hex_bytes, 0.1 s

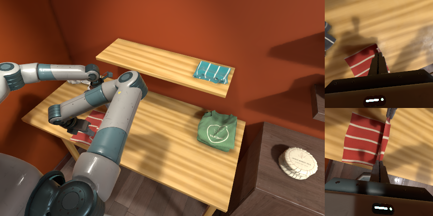R -361 872 608, 23 93 29, 95 -15 -26, 2. L -293 872 787, 18 98 -3, 81 -17 -57, 2. Base. Camera 983, 1 74 67, 100 -2 0

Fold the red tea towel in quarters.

81179A80A7FD7F074EFFF7D97998027B78178B9FFF800800800
